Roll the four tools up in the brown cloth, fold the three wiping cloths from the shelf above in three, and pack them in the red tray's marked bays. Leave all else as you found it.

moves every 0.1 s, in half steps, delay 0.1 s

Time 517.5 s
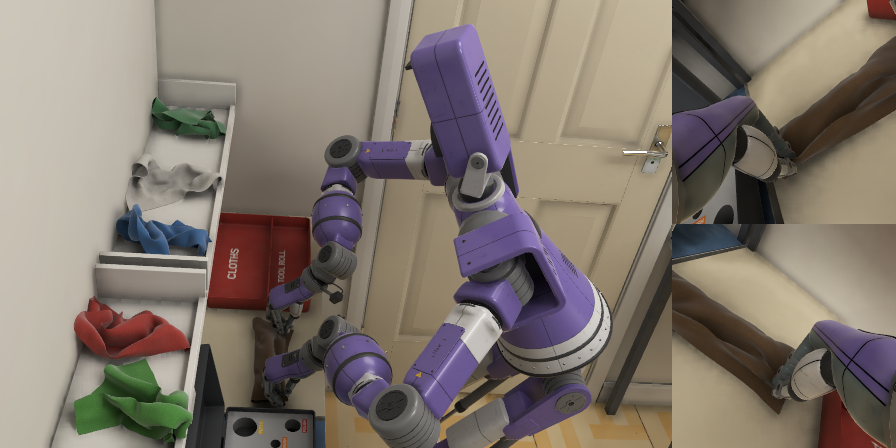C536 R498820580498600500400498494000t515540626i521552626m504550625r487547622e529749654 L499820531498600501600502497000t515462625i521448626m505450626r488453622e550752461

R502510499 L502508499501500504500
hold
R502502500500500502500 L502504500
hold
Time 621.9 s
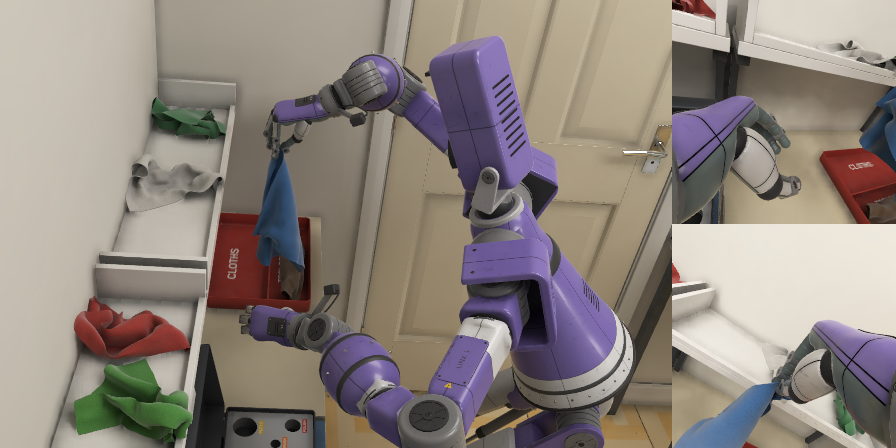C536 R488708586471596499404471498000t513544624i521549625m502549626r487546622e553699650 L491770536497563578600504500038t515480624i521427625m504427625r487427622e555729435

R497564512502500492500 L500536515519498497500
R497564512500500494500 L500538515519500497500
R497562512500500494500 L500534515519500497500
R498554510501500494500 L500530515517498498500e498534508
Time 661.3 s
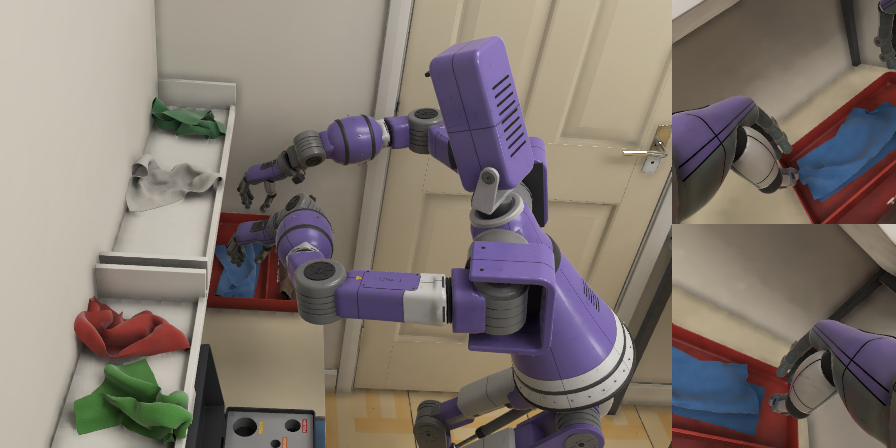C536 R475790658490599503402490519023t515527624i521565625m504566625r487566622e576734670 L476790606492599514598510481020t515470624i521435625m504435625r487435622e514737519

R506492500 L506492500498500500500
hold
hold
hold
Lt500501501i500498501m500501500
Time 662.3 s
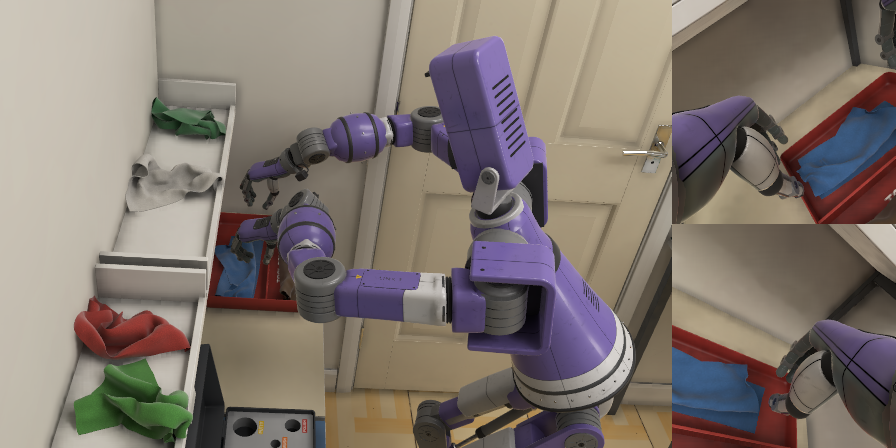C536 R476788658490599502402490520023t515527624i521565625m504566625r487566622e578733671 L477788605492599512598510481044t514492627i518411628m505453603r489453605e513736519

Lm500500488r501500483
Lm500500494r500500494
Lr500500496
hold
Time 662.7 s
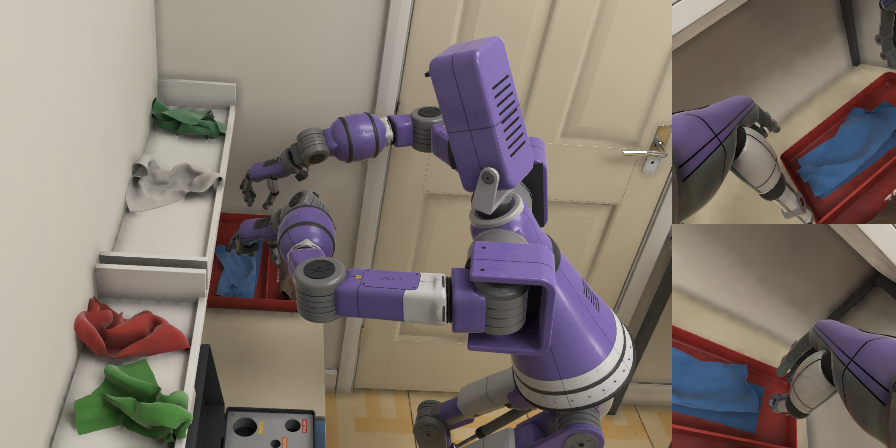C536 R476788658490599502402490520023t515527624i521565625m504566625r487566622e578733671 L477788605492599512598510481071t515511623i515394624m506456576r490460569e513736519

hold
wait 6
Lt500497501i500504501
L498504500t500490501i500511502
L496508499t500485501i500515501
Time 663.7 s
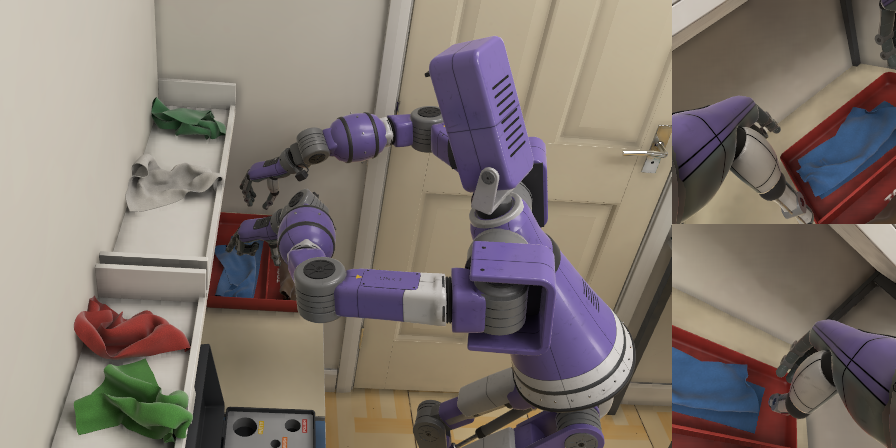C536 R476788658490599502402490520023t515527624i521565625m504566625r487566622e578733671 L477788605492599512598510481069t515510624i515397624m506457575r490460566e513736519

L492512500498498500500t500487500i500514500
L490514499t500489500i500511500
L490518499498498500500t500489500i500512500
L488520499499498498500t500485500i500513500
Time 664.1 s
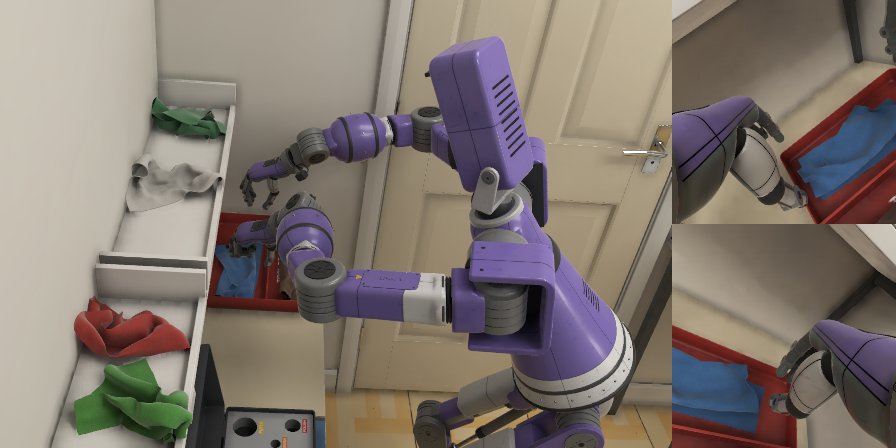C536 R476788658490599502402490520023t515527624i521565625m504566625r487566622e578733671 L476791605492599511598510482043t515494624i515414625m506457575r490460566e514737520

L487520501499496498500i500512500
L487518501t500490500i500510500
L487520501498498500500t500492500i500504500
L488520499498498500500t500498500i500504500
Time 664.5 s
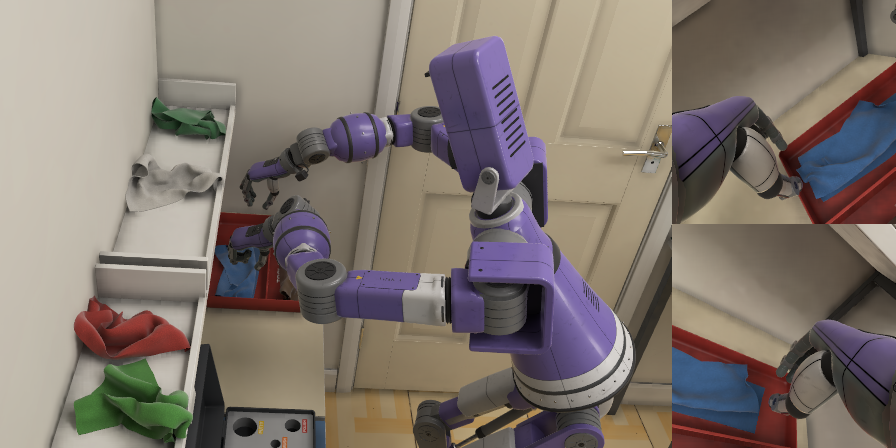C536 R476788658490599502402490520023t515527624i521565625m504566625r487566622e578733671 L473795605493599510598508484022t515480625i515428625m506457575r490460566e515739521

L488520499498498500500t500497500
L488520499498496500500t500498499i500504499m500500499
L487520501t501490498i501510498m500500497r500499498
L487520501498498500500t500499500i500501500m500499500r500499500
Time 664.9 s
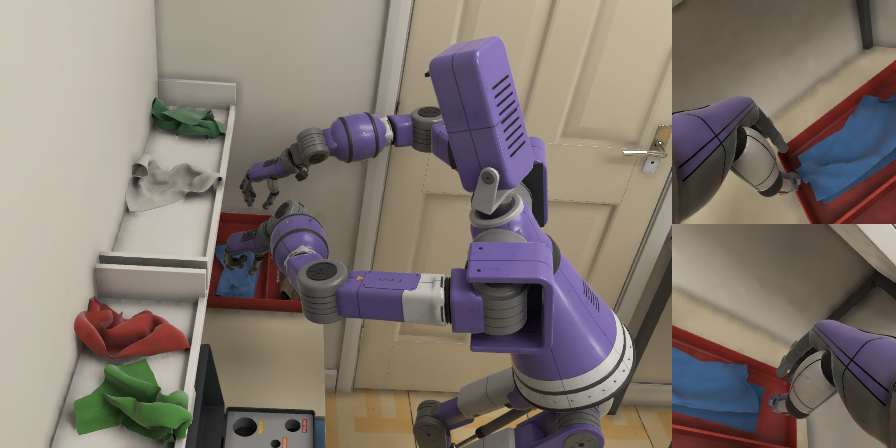C536 R476788658490599502402490520023t515527624i521565625m504566625r487566622e578733671 L471799605494599509599507485016t515476624i516432625m506457574r490460566e516741524

L487520501499498498500t500495499i500505499m500500499r500500499
L488520499499498498500t499504501i499495501m500500502r500500502
L488520499499498498500
L488520499498498500500r500500501
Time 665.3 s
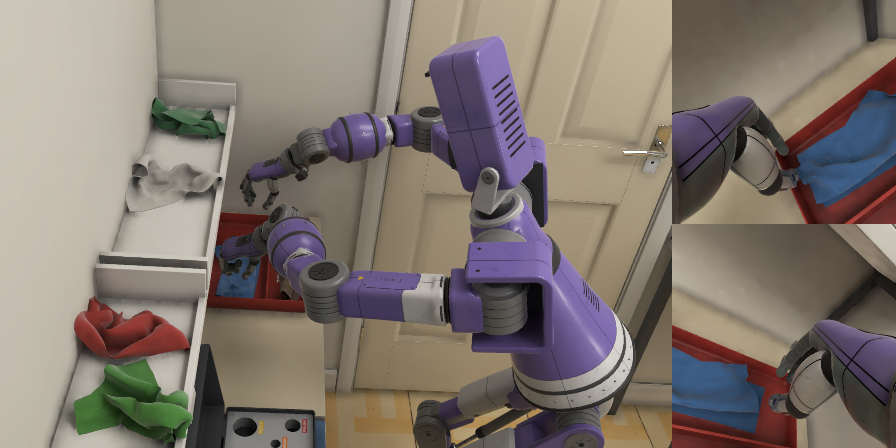C536 R476788658490599502402490520023t515527624i521565625m504566625r487566622e578733671 L468803605495600507599506487012t515473624i516434625m506457573r490460566e517742526

L489522501498498500500
L490522499499498498500
L490522499
L490520499499500498500
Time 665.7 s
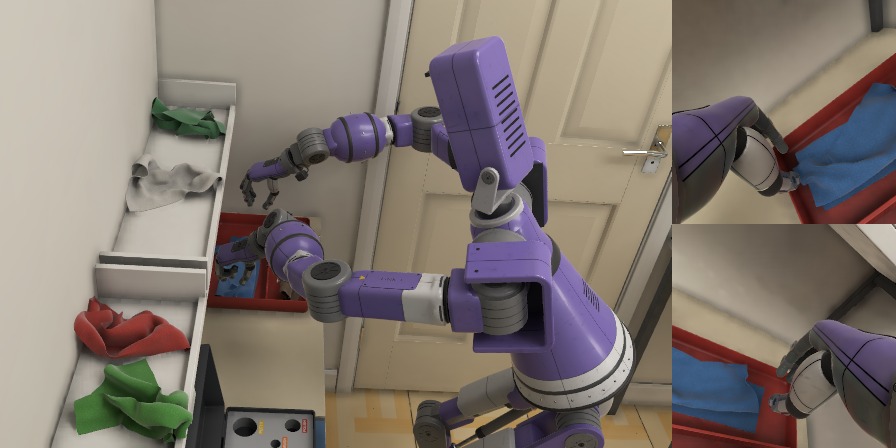C536 R476788658490599502402490520023t515527624i521565625m504566625r487566622e578733671 L466807605497600506599504488016t515475624i515432625m506457574r490460566e518744529

L492518500499500498500
L494516500
L496512501
L498510500500500498500
